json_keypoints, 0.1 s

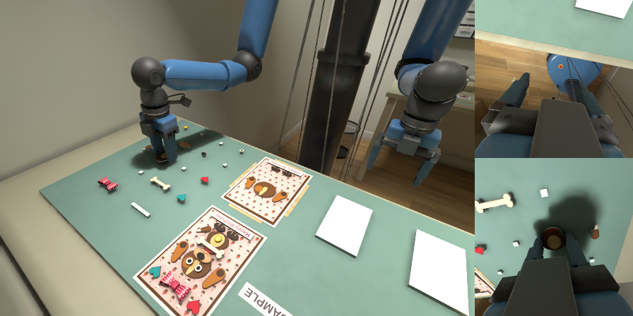R 469 -357 32, 0 0 -100, -14 -99 0, 47. L 283 217 54, 0 0 -100, -15 -99 0, 94. Base. Camera 866 81 423, -72 -37 -59, -47 89 1
{"right": {"points": [469.5, -356.8, 151.6, 473.9, -323.9, 31.5, 464.2, -390.2, 31.7]}, "left": {"points": [282.8, 216.5, 173.9, 274.4, 160.3, 53.9, 291.6, 272.8, 53.9]}, "base": [0.0, 0.0, 0.000]}

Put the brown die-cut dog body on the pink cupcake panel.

{"right": {"points": [467.0, -348.3, 162.3, 471.1, -317.3, 42.2, 462.0, -379.8, 42.4]}, "left": {"points": [282.7, 216.5, 173.9, 274.3, 160.2, 53.9, 291.5, 272.8, 54.0]}}
